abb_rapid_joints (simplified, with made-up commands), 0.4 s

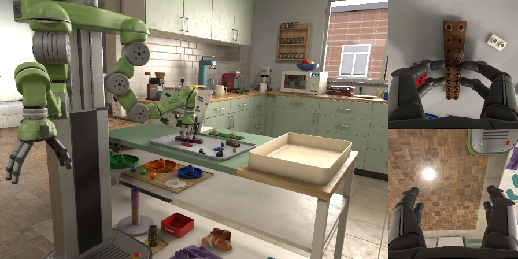R joints 36 -39 90 66 108 161 -18, 353 -395 113, 0 0 -100, 0 100 0, 126, tips 18 -74 147, 18 74 147, -18 74 147, -18 -74 147. L joints 67 -34 57 89 120 147 -24, 198 474 16, 0 0 -100, -22 97 0, 28, tips 18 22 130, 18 -22 129, -18 -22 129, -18 22 129. Torso joints 679. Base. Camera 1162 -743 407, -59 78 -21, 79 61 3
T_ROB_R: MoveAbsJ [35.9,-38.6,89.9,66.1,108.1,161.4,-17.8], v10, fine, tool0;
T_ROB_R: g_MoveTo 126.1;
T_ROB_R: Set_thumb [18.4,-73.8,146.7];
T_ROB_R: Set_index [18.4,73.6,146.7];
T_ROB_R: Set_middle [-18.4,73.6,146.7];
T_ROB_R: Set_ring [-18.4,-73.6,146.7];
T_ROB_L: MoveAbsJ [67.0,-34.1,57.2,89.2,120.4,147.3,-23.7], v10, fine, tool0;
T_ROB_L: g_MoveTo 28.0;
T_ROB_L: Set_thumb [18.4,22.4,129.8];
T_ROB_L: Set_index [18.4,-21.7,129.3];
T_ROB_L: Set_middle [-18.4,-21.7,129.4];
T_ROB_L: Set_ring [-18.4,21.6,129.5];
Set_torso [678.9];
Set_base [0.0,0.0,0.0];

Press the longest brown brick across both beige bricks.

T_ROB_L: MoveAbsJ [67.1,-34.4,57.9,89.0,120.0,147.9,-24.3], v10, fine, tool0;
T_ROB_L: g_MoveTo 11.1;
T_ROB_L: Set_thumb [18.4,18.4,128.4];
T_ROB_L: Set_index [18.4,-15.7,127.2];
T_ROB_L: Set_middle [-18.4,-14.8,127.3];
T_ROB_L: Set_ring [-18.4,14.9,127.4];
Set_base [-0.1,-0.2,0.0];
